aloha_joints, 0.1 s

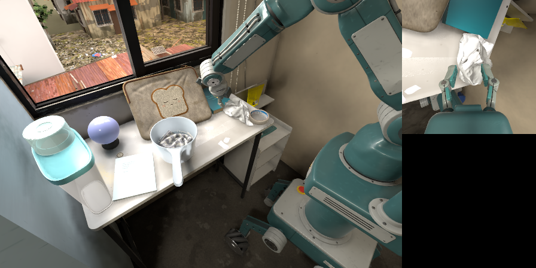R joints -20 40 98 -41 56 37, 538 75 854, 11 -54 -83, 16 -82 55, 39. Base. Camera 114 618 1311, 53 -50 -69, -70 -72 -2
[-0.352, 0.693, 1.718, -0.719, 0.971, 0.647, 0.56, 0.000, 0.000, 0.000]

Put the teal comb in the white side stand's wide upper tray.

[-0.390, 0.834, 1.554, -0.678, 1.208, 0.860, 0.54, 0.000, 0.000, 0.000]
